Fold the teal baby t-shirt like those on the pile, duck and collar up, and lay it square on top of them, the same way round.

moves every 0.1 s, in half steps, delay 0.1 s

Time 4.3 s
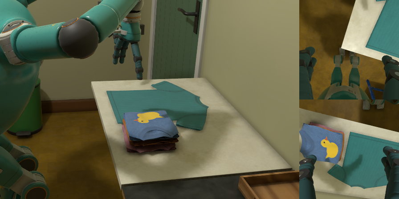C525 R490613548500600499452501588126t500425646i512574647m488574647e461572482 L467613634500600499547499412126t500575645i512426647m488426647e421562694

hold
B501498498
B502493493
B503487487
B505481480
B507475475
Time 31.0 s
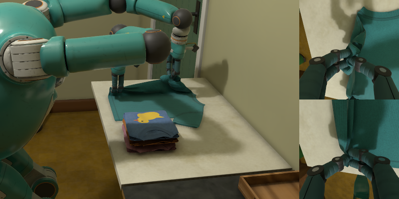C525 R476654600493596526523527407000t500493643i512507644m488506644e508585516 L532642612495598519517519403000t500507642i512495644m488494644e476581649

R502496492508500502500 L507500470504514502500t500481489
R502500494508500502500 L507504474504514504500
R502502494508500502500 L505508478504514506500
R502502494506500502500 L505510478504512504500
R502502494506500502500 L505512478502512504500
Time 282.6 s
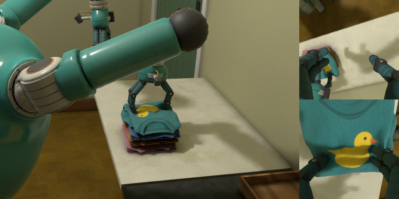C525 R507640536497600499403497477089t500446645i512552647m488552647e523560467 L471608566514599503512495599079t500549645i512452646m488452647e416565620

R500474498t500501500
R502472496498500500500
R502470494496500498500t500499500i500501500
R502470492t500499500
R501468488496500498500t500498500i500502500m500502500
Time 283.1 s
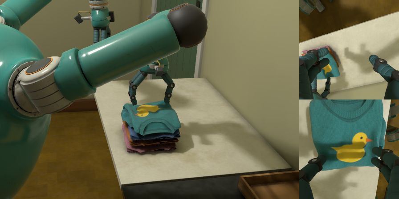C525 R508633535497600497403496476089t500446646i512552647m488552647e522557465 L471608566514599503512495599079t500549645i512452646m488452647e416565620

R503466484496500496500
R503466480t500497500i500503500m500503500
R503466476496500498500
R505464474496500498500t500497500i500504500m500504500
R507462472496500498500t500497500
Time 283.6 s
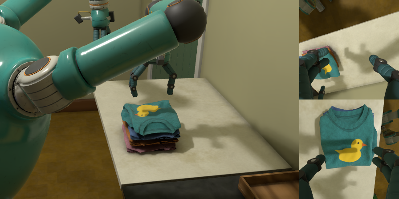C525 R508624530499600494403498476095t500443646i512555647m488555647e520553461 L471608566514599503512495599079t500549645i512452646m488452647e416565620

R507460470496500498500t500497500i500503500m500503500e489480473
R506460466496500498500t500497500i500503500m500503500
R506458464496500498500t500497500i500503500m500503500
R506456462496500498500t500496500i500504500m500505500
R508460462496500498500e502506468
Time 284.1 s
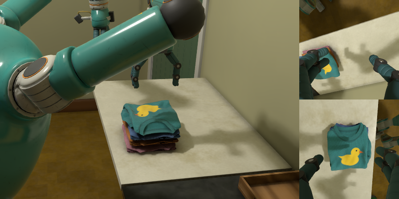C525 R510612521501600491403499476104t500439646i512560647m488560647e518549452 L471608566514599503512495599079t500549645i512452646m488452647e416566620

R505476476e505510482
Rt500499500e502504496
hold
hold
B499500500
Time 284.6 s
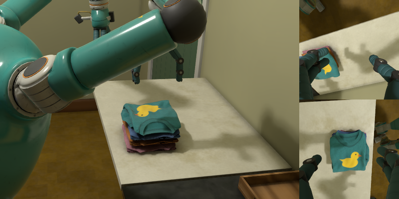C525 R511608516502599489403499476110t500436646i512562647m488563647e518550448 L471608566514599503512495599079t500549645i512452646m488452647e416566620

B492503500
B480508500
B466513500
B455518500
B449521500
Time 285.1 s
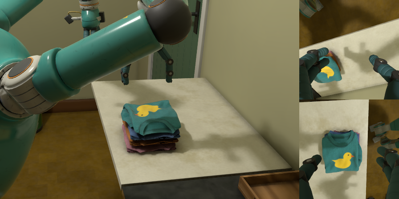C525 R501608514501599489403499477110t500436646i512562647m488563647e510550446 L460608563513599503512496599079t500549645i512452646m488452647e408566618

B447521500
B450519500
B457516500
B468513500
B482508500
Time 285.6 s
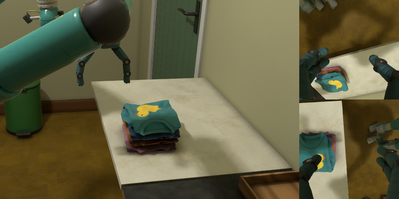C525 R472608507502599489403499476110t500436646i512562647m488563647e481550439 L431607556514599503512495599079t500549645i512452646m488452647e379566612

hold
hold
R506502500
hold
hold
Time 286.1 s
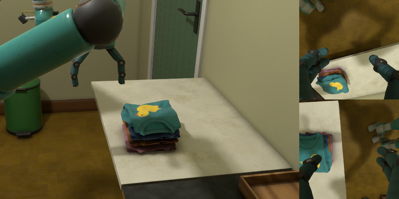C525 R470608507502599489403499477110t500436646i512562647m488563647e477550438 L430608556514599503512495599079t500549645i512452646m488452647e374566611

hold
hold
hold
hold
hold
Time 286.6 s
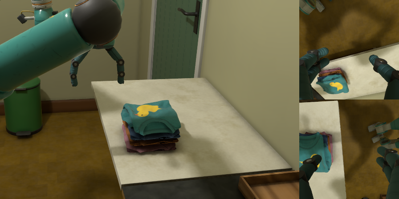C525 R470608506502599489403499477110t500436646i512562647m488563647e477550438 L429608556514599503512495599079t500549645i512452646m488452647e374566611

hold
hold
hold
hold
hold
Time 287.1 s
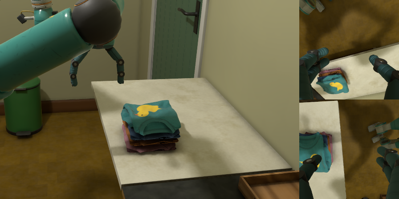C525 R469608506502599489403499477110t500436646i512562647m488563647e476550438 L429608556514599503512495599079t500549645i512452646m488452647e374566611

hold
hold
hold
hold
hold
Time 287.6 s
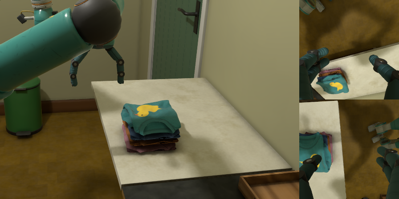C525 R469608506502599489403499477110t500436646i512562647m488563647e476550438 L429608556514599503512495599079t500549645i512452646m488452647e374566611

done
